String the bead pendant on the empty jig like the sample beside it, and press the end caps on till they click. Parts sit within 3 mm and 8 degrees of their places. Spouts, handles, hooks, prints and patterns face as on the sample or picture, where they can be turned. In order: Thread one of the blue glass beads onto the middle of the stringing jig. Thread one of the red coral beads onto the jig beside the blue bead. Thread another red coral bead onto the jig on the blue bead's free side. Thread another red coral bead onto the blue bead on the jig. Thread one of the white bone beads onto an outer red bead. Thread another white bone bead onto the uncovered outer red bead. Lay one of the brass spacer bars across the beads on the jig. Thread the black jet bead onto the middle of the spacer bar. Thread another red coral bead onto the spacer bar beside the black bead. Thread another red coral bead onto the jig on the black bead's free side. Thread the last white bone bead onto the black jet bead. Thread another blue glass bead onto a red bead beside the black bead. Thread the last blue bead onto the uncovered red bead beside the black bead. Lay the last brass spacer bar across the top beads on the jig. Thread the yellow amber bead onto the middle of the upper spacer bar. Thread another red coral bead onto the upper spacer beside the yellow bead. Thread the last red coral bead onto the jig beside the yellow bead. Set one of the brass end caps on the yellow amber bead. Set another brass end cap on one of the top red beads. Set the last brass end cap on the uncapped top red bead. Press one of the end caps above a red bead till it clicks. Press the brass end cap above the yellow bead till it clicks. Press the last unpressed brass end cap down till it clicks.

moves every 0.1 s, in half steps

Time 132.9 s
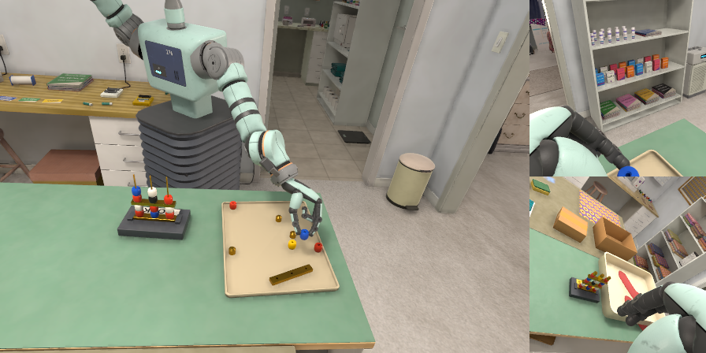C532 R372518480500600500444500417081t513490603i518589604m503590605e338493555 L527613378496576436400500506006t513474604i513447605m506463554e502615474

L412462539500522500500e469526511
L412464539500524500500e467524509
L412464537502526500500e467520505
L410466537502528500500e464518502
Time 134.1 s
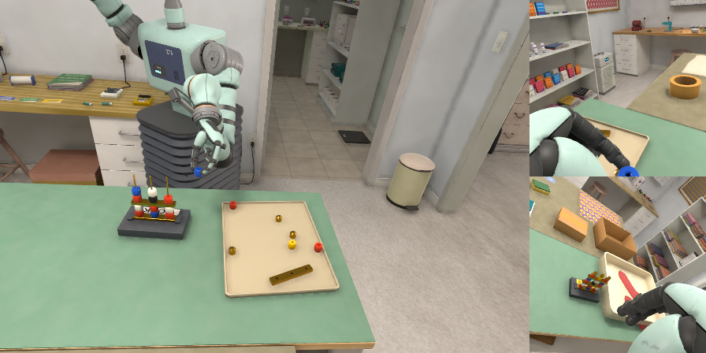C532 R372518480500600500444500417081t513490603i518589604m503590605e339493555 L467594400465577446416501554006t513474604i513447605m506463554e471625474

L430484517500510502500e454496493
L455488509502506500500e470496495
L477492506502504500500e484496496
L494496503e498498500
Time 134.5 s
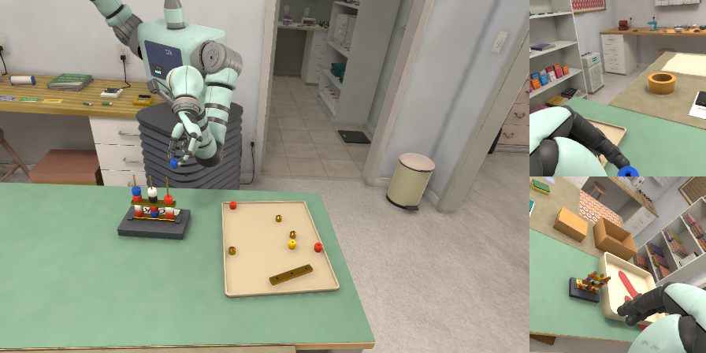C532 R372518480500600500444500417081t513490603i518589604m503590605e339493555 L456592403462577448419500559006t513474604i513447605m506463554e463624473

Le502502500
hold
L500496502
hold
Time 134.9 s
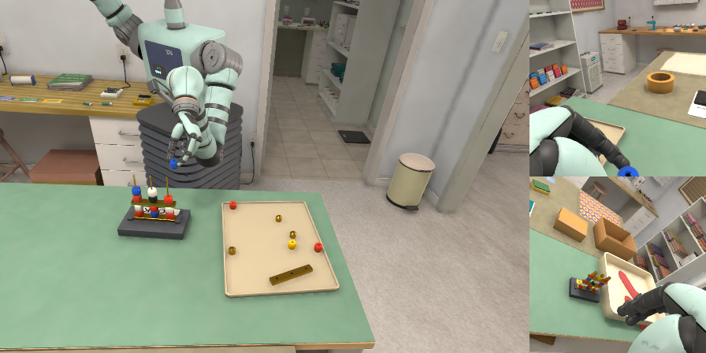C532 R372518480500600500444500417081t513490603i518589604m503590605e339493555 L456592403462577448419500559006t513474604i513447605m506463554e463624473

L496496500
L493496493
L489498487
L486498484
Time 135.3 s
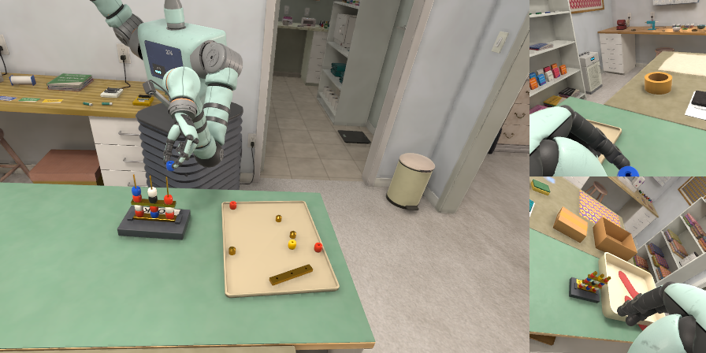C532 R372518480500600500444500417081t513490603i518589604m503590605e339493555 L454592400462577448419500559006t513474604i513447605m506463554e464623472

L487500487
L489502491
L494504495
L498506500
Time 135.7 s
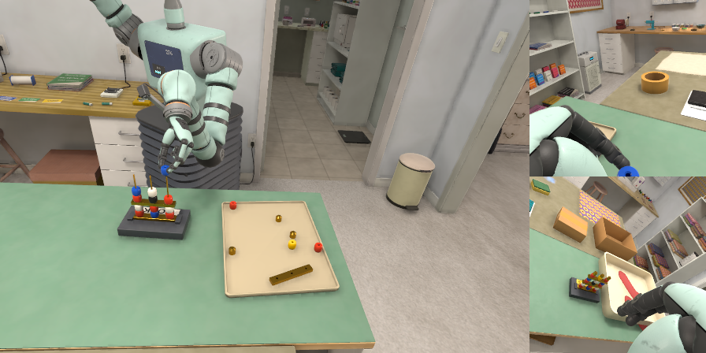C532 R372518480500600500444500417081t513490603i518589604m503590605e339493555 L452594398462577448419500559006t513474604i513447605m506463554e464623471

L500508502
L500510502
L500522504
L500538504e538516524
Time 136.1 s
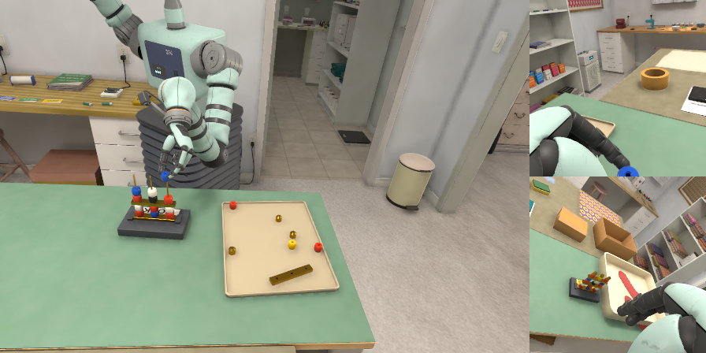C532 R372518480500600500444500417081t513490603i518589604m503590605e339493555 L452599398462577448419500559006t513474604i513447605m506463554e467624474

L502546502e546518527
L502548502t502493498
L500536504t501496499i500504499
L498516504t499500500i500500501
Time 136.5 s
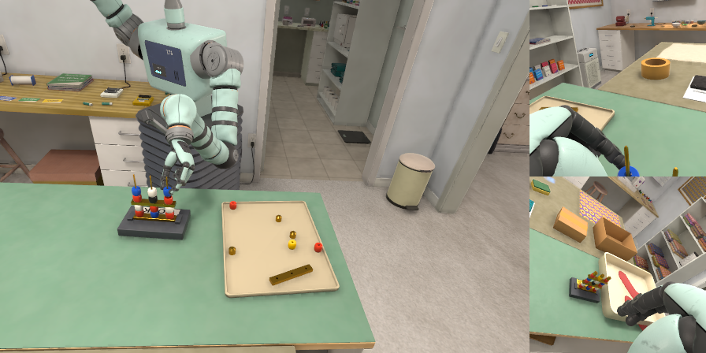C532 R372518480500600500444500417081t513490603i518589604m503590605e339493555 L452608398462577448419500559007t513474604i513447605m506463554e475628479

Lt499501500i500499500
Lt499502500i500499500
Lt500502500i500498499
Lt500503500i500497500
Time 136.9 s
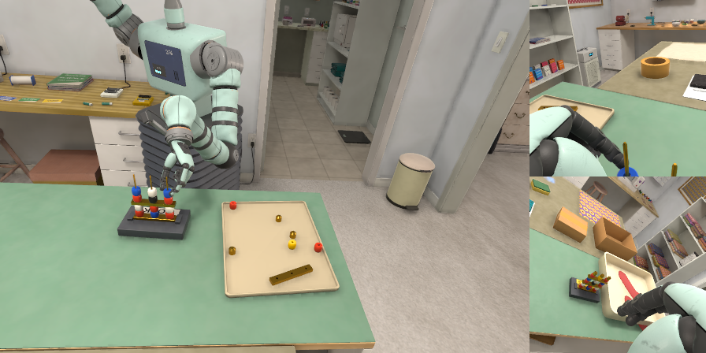C532 R372518480500600500444500417081t513490603i518589604m503590605e339493555 L452608398462577448419500559010t512476605i513445605m506463554e475628480

L503490506t500503500i500497500
L509484513m500501504
L512478521m500500505
L515472526t501501500m499500505
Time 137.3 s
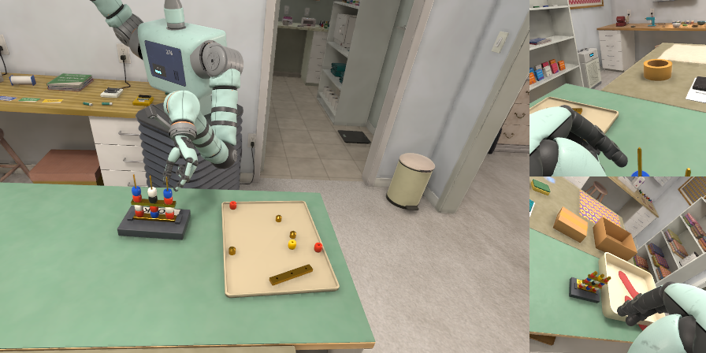C532 R372518480500600500444500417081t513490603i518589604m503590605e339493555 L454605401462577448419500559013t512479605i513442606m506463558e474629480

L525464531m499500505
L535458536e488498497
L533462532m500500502e490498495
L526470525m500500501e487498493
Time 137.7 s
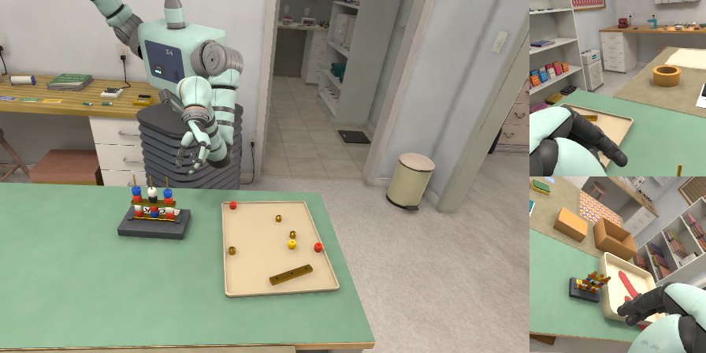C532 R372518480500600500444500417081t513490603i518589604m503590605e339493555 L461598407462577448419500559014t513479605i513442606m505464561e471628480

L514482516m500500501e488498495
L505492507e494500497
hold
hold
hold
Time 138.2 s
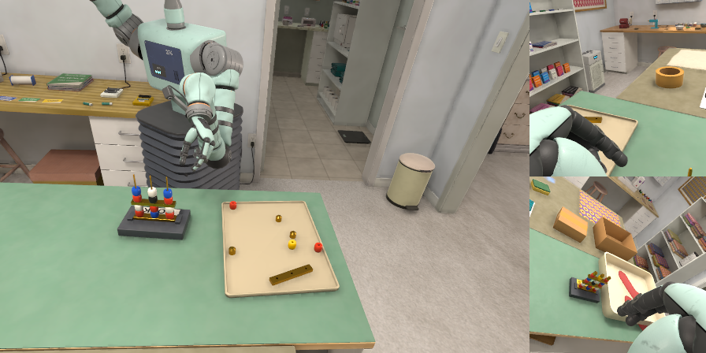C532 R372518480500600500444500417081t513490603i518589604m503590605e339493555 L462596408462577448419500559014t513479605i513442606m505464562e469628479

Lt500501500i500498500
Lt499508501i499491501
Lt499519502i499480501
Lt500525500i500474499
Lt501524497i501479497
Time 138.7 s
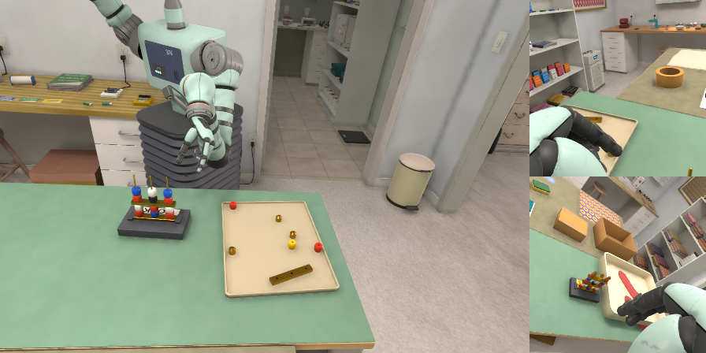C532 R372518480500600500444500417081t513490603i518589604m503590605e339493555 L462596408462577448419500559039t512495607i512423607m505464562e469628479

Li501488497
hold
hold
Li500497499
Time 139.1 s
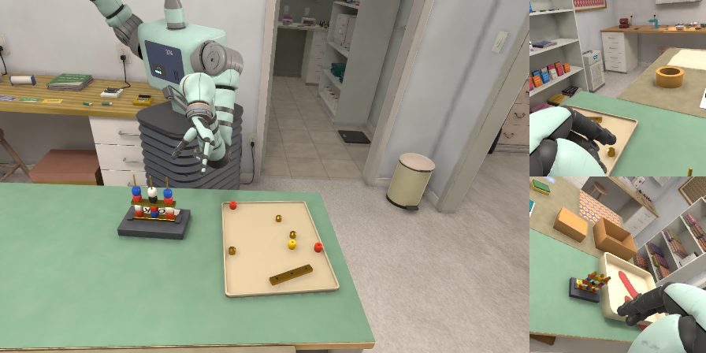C532 R372518480500600500444500417081t513490603i518589604m503590605e339493555 L462596408462577448419500559060t513510603i513413605m505464562e469628479

hold
hold
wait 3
L513500495500502498500t500492500i500504501
L530504483502504496500t500488497i500509498
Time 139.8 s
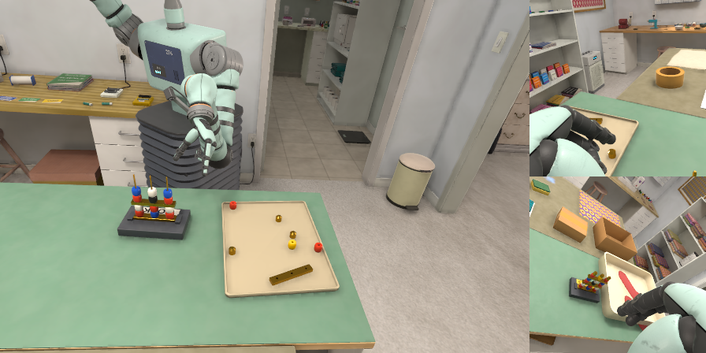C532 R372518480500600500444500417081t513490603i518589604m503590605e339493555 L464597407462577449420500560055t513506603i513415605m505464562e471628479

L551512469507506493500t500484491i500512494
L571520457509510487500t500486488i500511490e577482490
L580522450512514483500t500489490i500510488e590476489
L582522450514514481500t500489494i500510491e584468486
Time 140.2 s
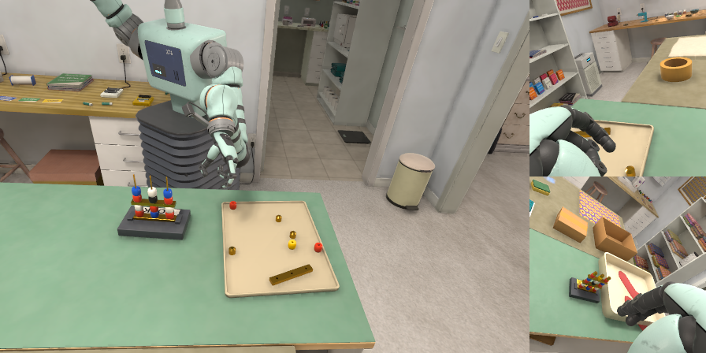C532 R373518480500600500444500417081t513490603i518589604m503590605e339493555 L480602397467585459425503567030t513489592i513430594m505464562e485624477

L580522450516516480500t501490498i501510496e576464486
L575522451516518478500t500494499i501509498e568458483
L571522453518520478500i500505500e560456482
L569522453518520478500i501505500
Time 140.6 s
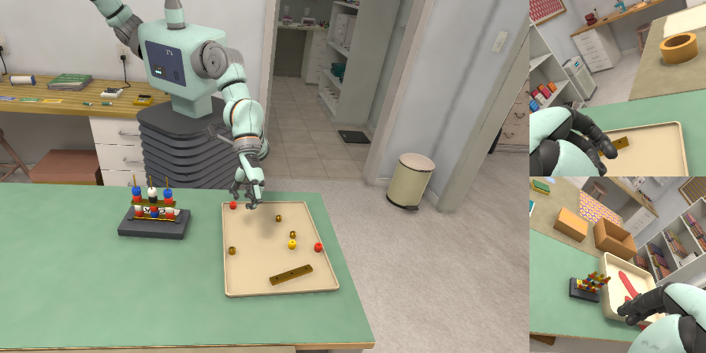C532 R372518480500600500444500417081t513490603i518589604m503590605e338493555 L496609386477594476436503577018t513482590i514440591m505464562e500616473

L571524453516518478500
L573528451516518478500t500499500
L574530449516518478500t501497500i500501500
L572532449514518479500t501499500i500502499
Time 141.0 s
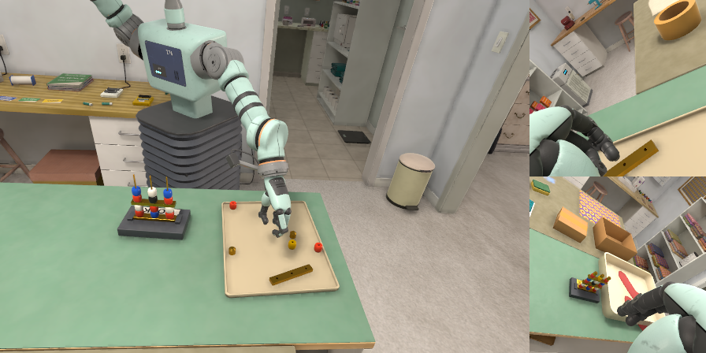C532 R372518480500600500444500417081t513490603i518589604m503590605e338493555 L513616375490599492448502585015t514480590i515443592m505464562e508604467

L571538451512514481500t501499500i499500500
L567540455510510485500i500502500
L547532469505508488500t500497499i500503499m500500498
L528524483503506492500t500499500i500499500m500499500
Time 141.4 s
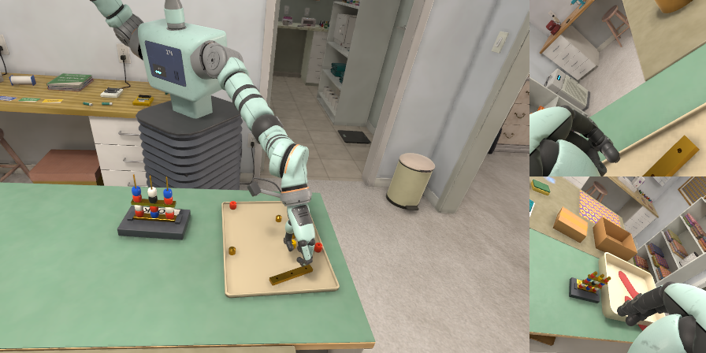C532 R372518479500600500444500417081t513490603i518589604m503590605e338493555 L526625366499600500455500589012t514479590i515445591m505464561e508594460

L513512493m500500501
Li500498501m500500501
hold
hold
L496506502
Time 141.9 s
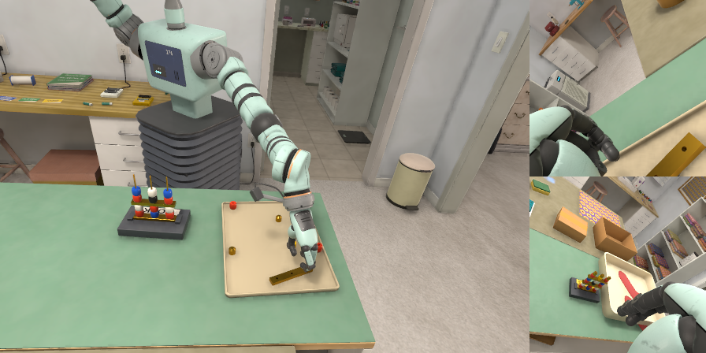C532 R372518480500600500444500417081t513490603i518589604m503590605e338493555 L527626365500600500456500590013t514479590i514443592m505464562e507592459

L492516501
L490524501
L490532499
L494532501
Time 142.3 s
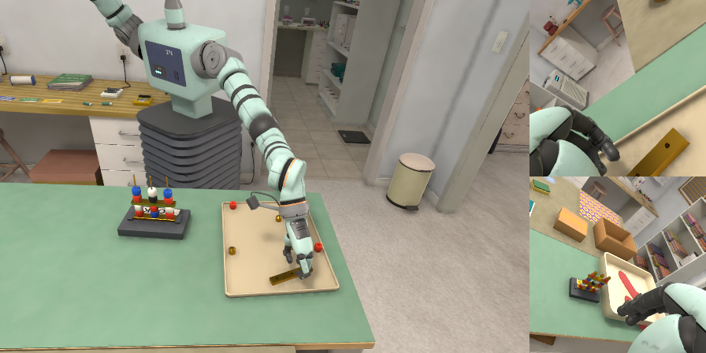C532 R372518480500600500444500417081t513490603i518589604m503590605e338493555 L525632364500600500455500590013t514479590i515443592m505464562e505594459

L496524502t500497500i500503500
L498512504t500495500i500505500
L498502504i500505500
L500498504i500505500
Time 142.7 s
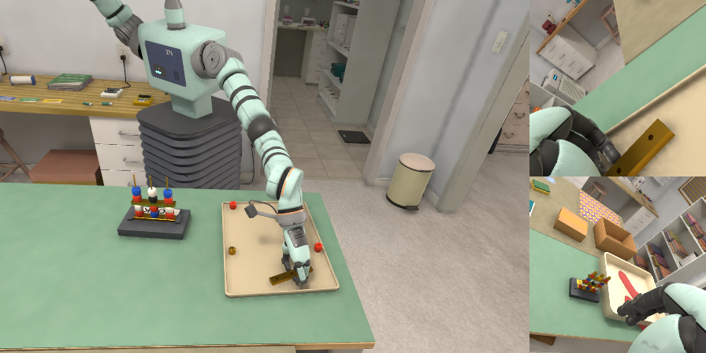C532 R372518480500600500444500417081t513490603i518589604m503590605e338493555 L524636364500600500456500590008t514475590i515446592m505464562e505595459

Li501505500
Lt500503500i501505500
Lt500501499i500502498
L498498504t501497498i501504497m500500498
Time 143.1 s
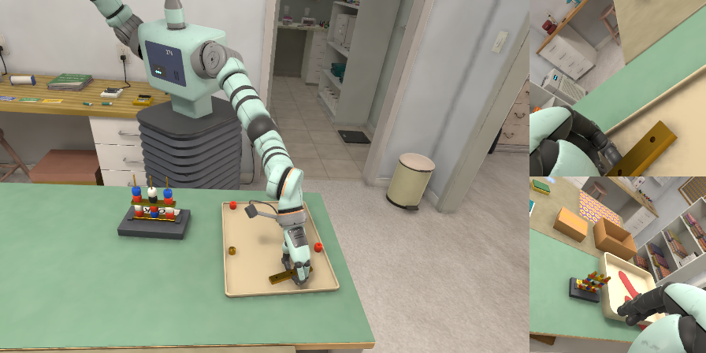C532 R372518480500600500444500417081t513490603i518589604m503590605e338493555 L525636364500600500456500590007t514476590i515450592m505464562e505595459

Lt501492497i501505497m500500497
Lt501493498
Lt501493498i501506498m500500497
Li501507497m500500497
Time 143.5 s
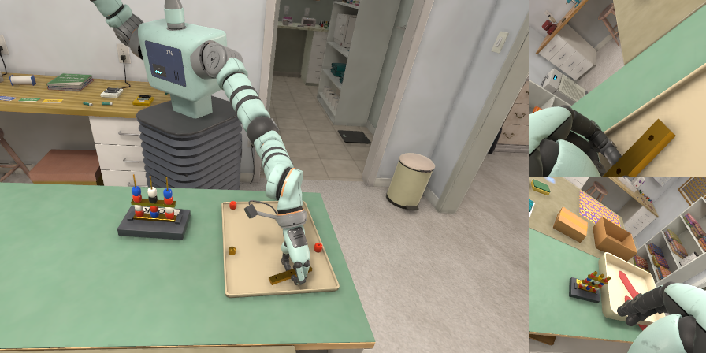C532 R372518480500600500444500417081t513490603i518589604m503590605e338493555 L524637364500600500456500590005t515474590i516450591m505464558e505595459

L500494502
L500484502t501493497m500500497
L500466504
L489450509500502500500
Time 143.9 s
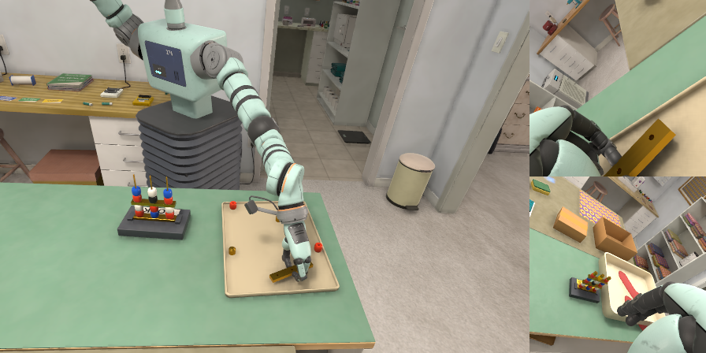C532 R372518479500600500444500417081t513490603i518589604m503590605e338493555 L524632364500600500456500590005t515474590i515450592m505464555e505594459

L470438517500504500500t500493497m500500498
L449434525500508500500
L426438533500510500500
L414444537500512500500m500499499
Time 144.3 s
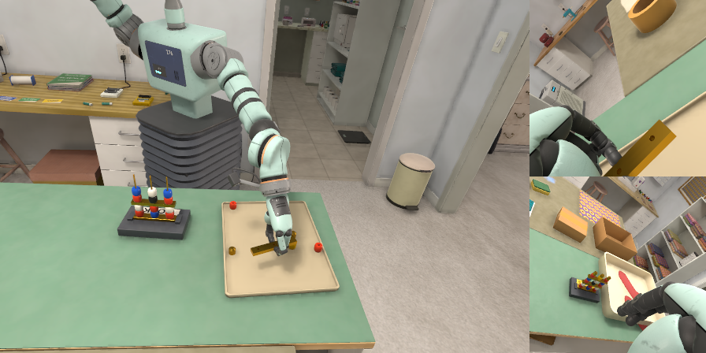C532 R372518480500600500444500417081t513490603i518589604m503590605e338493555 L511619370500600499461501592005t515474590i515450592m505463554e506598462

L410450537502514500500
L408454539502516500500
L405456541502518500500e480514498
L405458541502520502500
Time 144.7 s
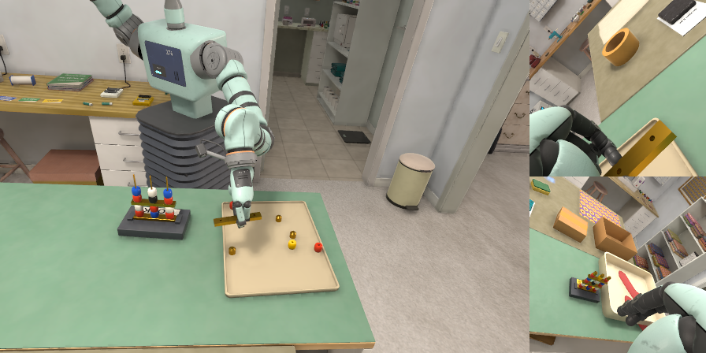C532 R372518480500600500444500417081t513490603i518589604m503590605e338493555 L491610378501600500473501596006t515474590i515450592m505463553e502603463

L405458541502520502500
L403460540500520500500
L403464540500520500500
L403466540502518502500
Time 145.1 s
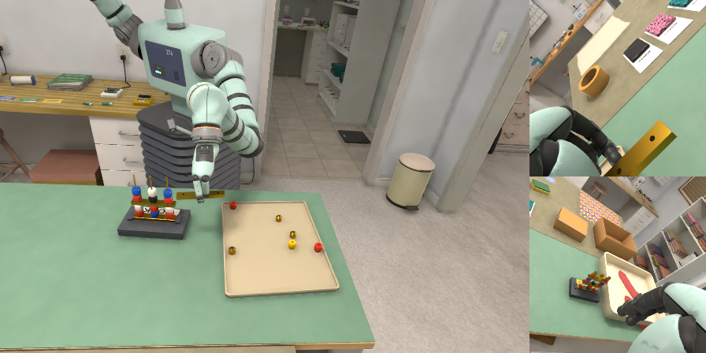C532 R372518480500600500444500417081t513490603i518589604m503590605e339493555 L471603386501600499487501599006t515474590i515450592m505463553e495605461

L401466540502516502500
L401470542502514500500
L401474542502512500500
L414480535500510502500
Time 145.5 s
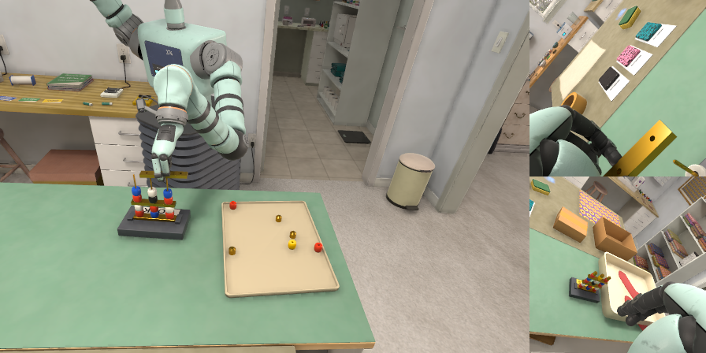C532 R372518480500600500444500417081t513490603i518589604m503590605e339493555 L450597394500600499497501600006t515474590i515450592m505463553e484606457

L437488528500508502500
L464492518
hold
L498496504
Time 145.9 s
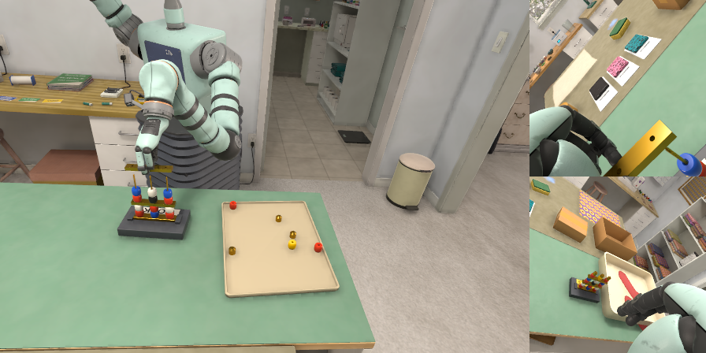C532 R372518480500600500444500417081t513490603i518589604m503590605e339493555 L443597397500600499499501600006t515474590i515450592m505463553e478607457

hold
hold
L500500502500500502500
L500506502497498506500
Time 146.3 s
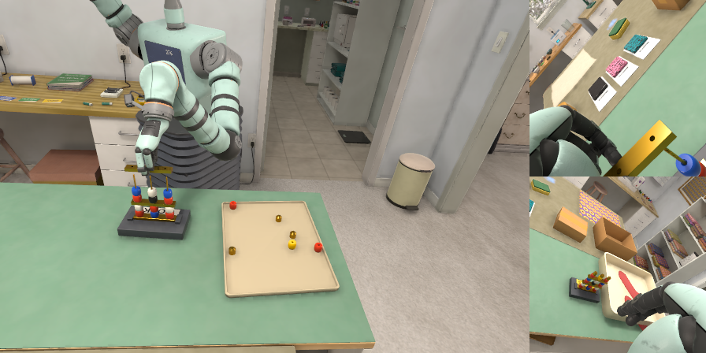C532 R372518480500600500444500417081t513490603i518589604m503590605e339493555 L443597397499600499499501600006t515474590i515450592m505463553e478607457

L502508502
L502508504
L500504504
L498504504
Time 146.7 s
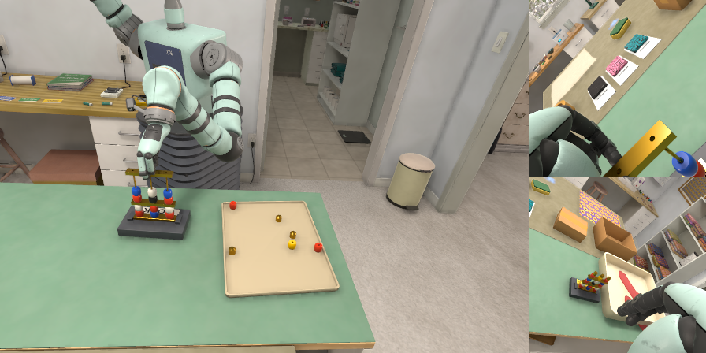C532 R372518480500600500444500417081t513490603i518589604m503590605e339493555 L443600397497600499499501600006t515474590i515450592m505463553e480609458

L500502504
L500502504
L500502502
L500502502
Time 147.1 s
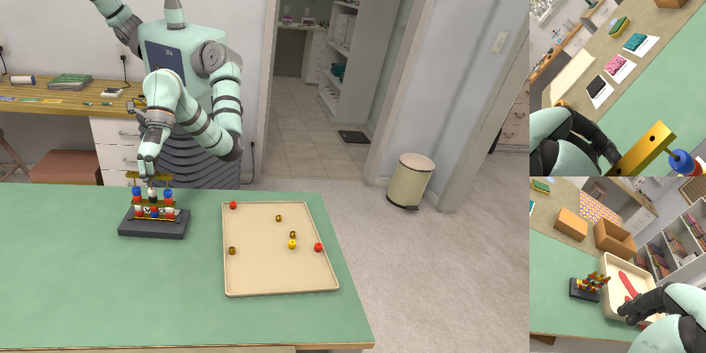C532 R372518480500600500444500417081t513490603i518589604m503590605e339493555 L443601397497600499499501600006t515474590i515450592m505463553e480609459

L500498504
hold
hold
L500508504
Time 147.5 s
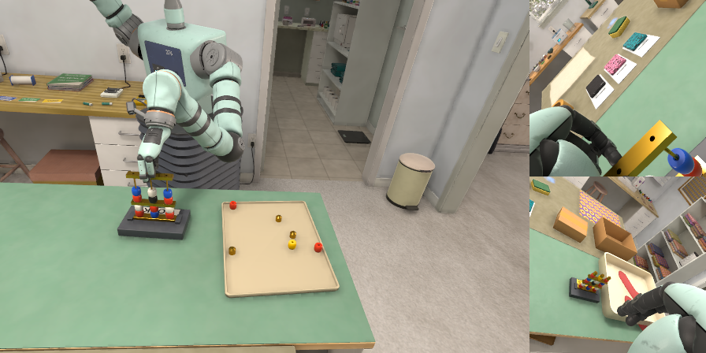C532 R372518480500600500444500417081t513490603i518589604m503590605e339493555 L443602397497600499499501600006t515474590i515450592m505463553e481609459

L500520504498500500500
L500526502
L500528502t501495498i501506498
L500518504t500498499i500502499
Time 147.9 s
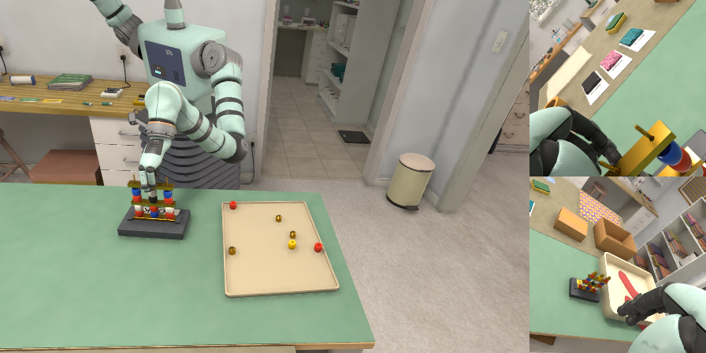C532 R372518480500600500444500417081t513490603i518589604m503590605e339493555 L443609397497600498499502600006t515474590i515450592m505463553e483612462

L500506504t500501500i500499500
Lt500502500i500498500
Lt500502500
Lt500503500i500498499
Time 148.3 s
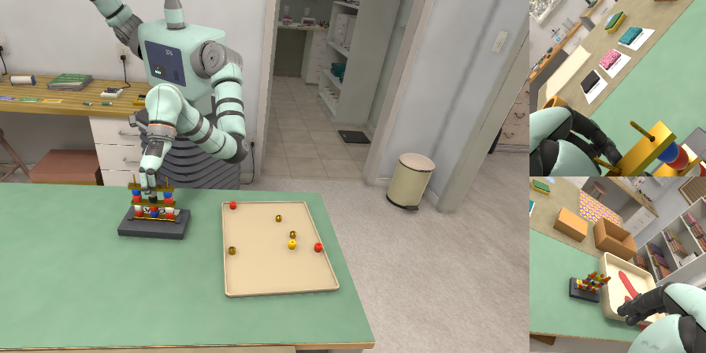C532 R372518480500600500444500417081t513490603i518589604m503590605e339493555 L443609397497600498499502600009t515476590i515448592m505463553e484613462

L500492504t499505500i499494499m500500501
L500484502t499502500m500501505
L500470502t500501500i499496500m500501506
L500450504m500501506
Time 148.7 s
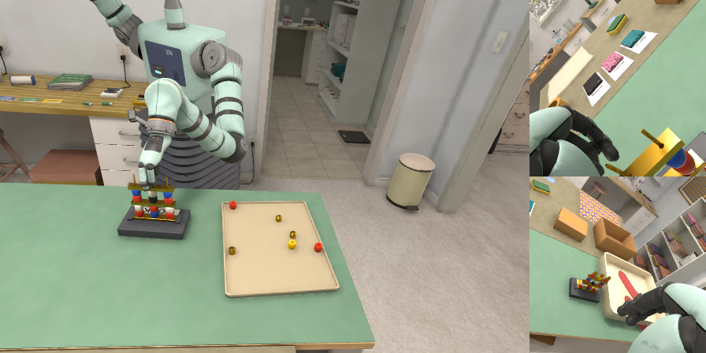C532 R372518480500600500444500417081t513490603i518589604m503590605e339493555 L443605397497600498499502600014t514479590i514442591m505464558e483611461

L500438504m500500505
L500446504
L500462504
L500478502
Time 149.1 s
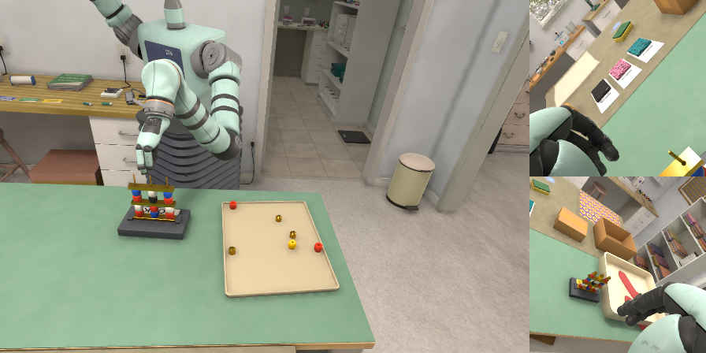C532 R372518480500600500444500417081t513490603i518589604m503590605e339493555 L443595397497600498499502600014t514479590i514442591m505464562e478607457

hold
L500496504
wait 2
Lt500502504i499497505
Lt500510511i498487512
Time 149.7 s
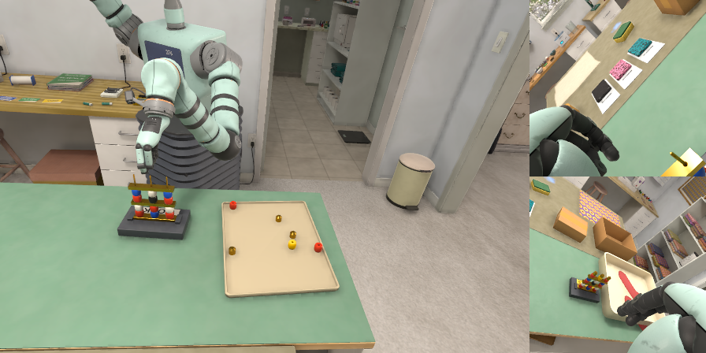C532 R372518480500600500444500417081t513490603i518589604m503590605e339493555 L443595397497600498499502600016t514480592i514440594m505464562e478607457

Lt500520514i498476513
Lt500525510i500476508
Lt500521503i501482500
Lt498512499
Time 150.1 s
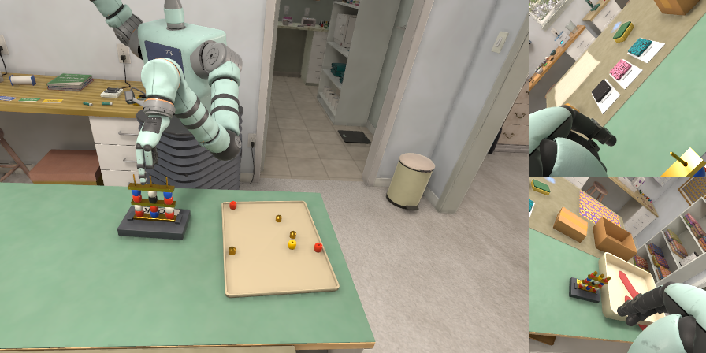C532 R372518480500600500444500417081t513490603i518589604m503590605e339493555 L443595397497600498499502600055t514506605i513413604m505464562e478607457

Lt498507498
hold
hold
Lt500501500
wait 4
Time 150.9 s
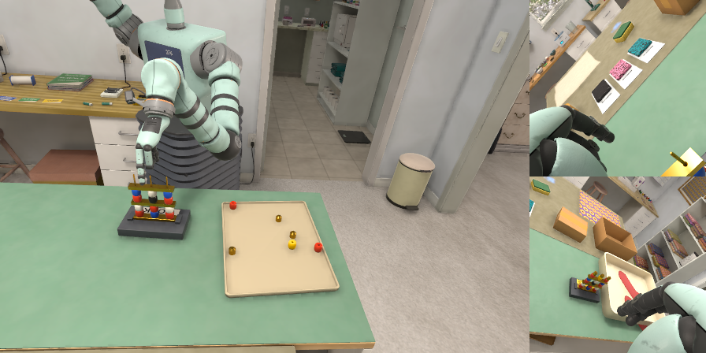C532 R372518480500600500444500417081t513490603i518589604m503590605e339493555 L443595397497600498499502600061t513511603i513411603m505464562e478607457

hold
L516500504500498502500t500498501i500505502
L536504504499494506500t500493501i500514502
L562510502497492508500t500489501i500518501
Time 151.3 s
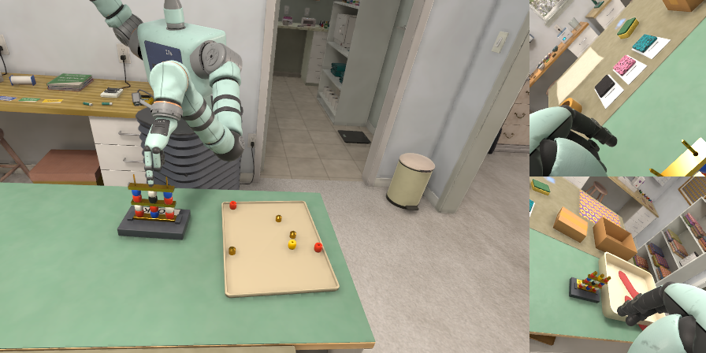C532 R372518480500600500444500417081t513490603i518589604m503590605e339493555 L448596397494600497496502600052t513507604i513420606m505464562e481608458

L586514501495488512500t500488500i500513500
L596518502494484516500t500488500i500511500
L600520502494482517500t500488500i500512500
L600520502492480519500t500487500i500506500e541528548
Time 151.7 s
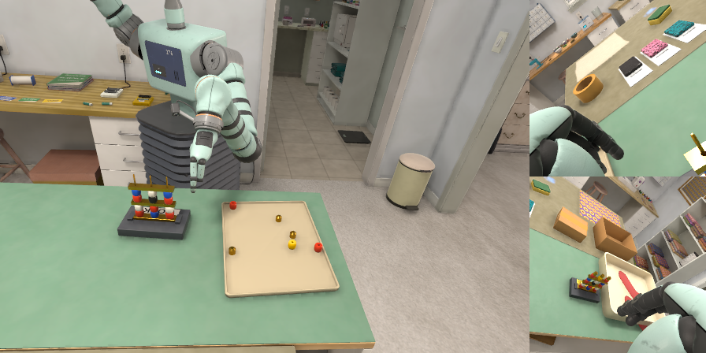C532 R373518480500600500444500417081t513490603i518589604m503590605e339493555 L470601396482598492483505598030t513492604i513436605m505464562e494613467

L596520502492478521500t500489500i500505500
L592522501492476521500t500499500i500503500
L590524501492476521500t500497500i501508499m500500499
L590522501492476523500i500502500m500500501
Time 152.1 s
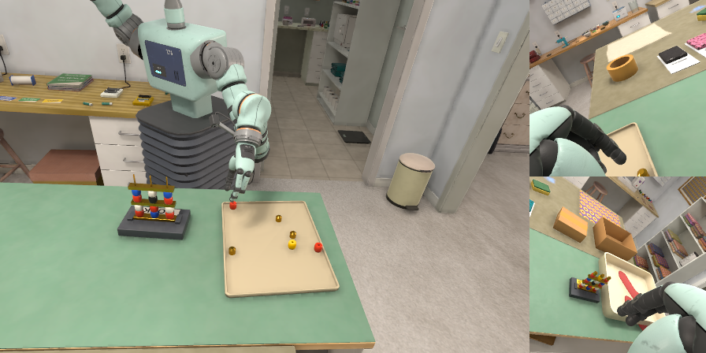C532 R372518480500600500444500417081t513490603i518589604m503590605e338493555 L490607395468593481465507593021t513486604i513441605m505464561e501619477

L590524501492476523500t500496500
L593526499492476523500t500496500i500502500m500500501
L595526500492476523500t500499500i500499500e504512522
L595528498492478519500t500499500
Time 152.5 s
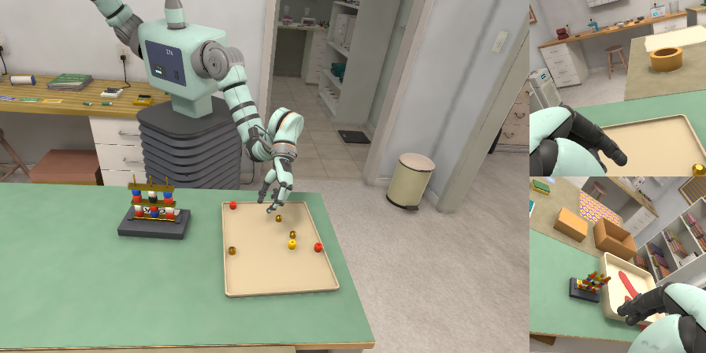C532 R372518480500600500444500417081t513490603i518589604m503590605e338493555 L511613394456584469448504585018t513482604i513441605m505464562e503622484

L591532495494480517500
L589536493494484516500
L581538492495486512500
L557532492497490508500
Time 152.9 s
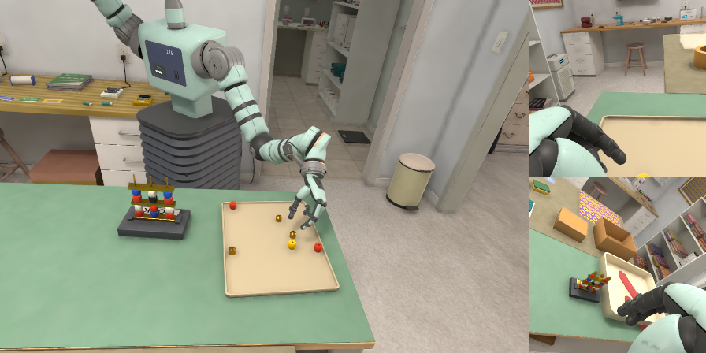C532 R373518480500600500444500417081t513490603i518589604m503590605e338493555 L530622392450578461438500579018t513482605i513440605m505464562e507621487

L529524491498494504500
L511512495498496502500
hold
hold
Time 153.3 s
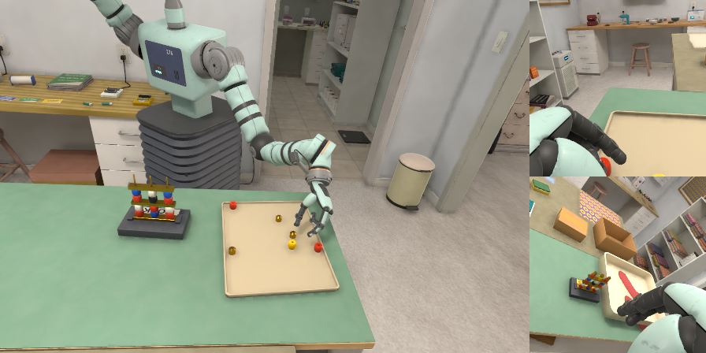C532 R372518480500600500444500417081t513490603i518589604m503590605e338493555 L532624391450576459437500577018t513482605i513440605m505464562e507621486

hold
L492500497
L485508490
L477516486
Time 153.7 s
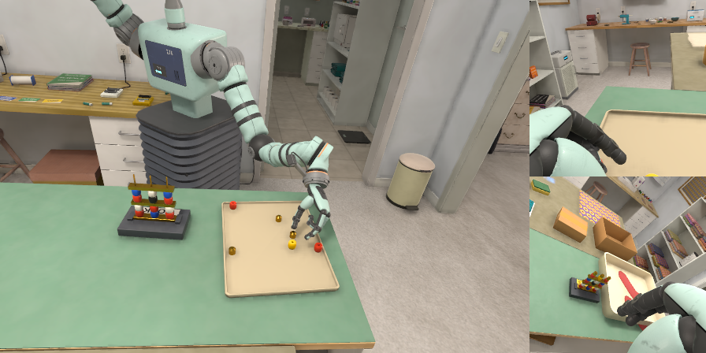C532 R372518480500600500444500417081t513490603i518589604m503590605e338493555 L530626389450576459437500577018t513482605i513440605m505464562e506621486

L476520483
L479522486
L487522493t499497500i499502500
L494512497t499495500i499504500
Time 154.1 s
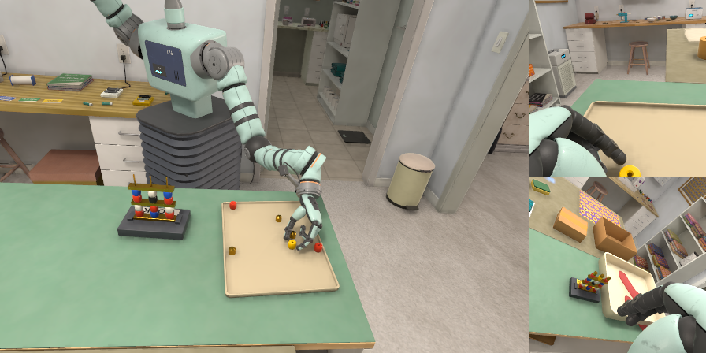C532 R372518480500600500444500417081t513490603i518589604m503590605e338493555 L526632386450576459437500577017t513481605i513440605m505464562e503623485

L498504502t500495500
Lt500495500i500505500
Lt500496500i500505500
Lt500496500i501505500
